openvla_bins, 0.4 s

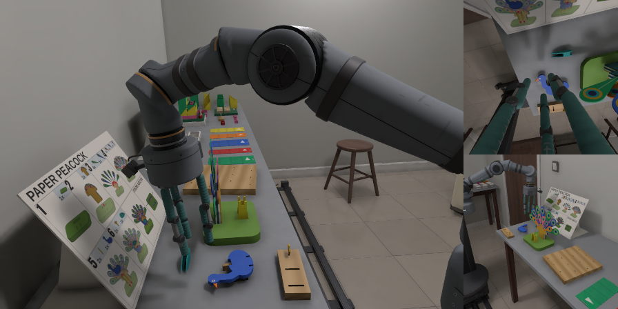R -76 165 624, 17 92 34, -53 -21 82, 46. Base. Camera 476, -4 -95 -32

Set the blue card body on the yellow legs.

139 155 138 149 221 148 92 128 128 128
